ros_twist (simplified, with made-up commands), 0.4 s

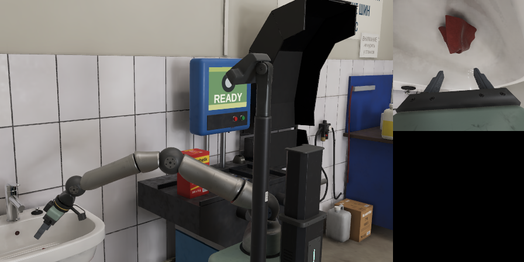R 589 616 841, 41 44 -80, -73 68 0, 73. Base. Camera -867 1119 1473, 74 -65 -17, -66 -76 1

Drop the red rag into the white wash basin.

twist: {linear: {x: -0.042, y: -0.046, z: 0.150}, angular: {x: 0.00, y: -0.01, z: 0.00}}
gripper: {position: 0.097}
cmd_vel: {linear: {x: 0.000, y: 0.000}, angular: {z: 0.000}}
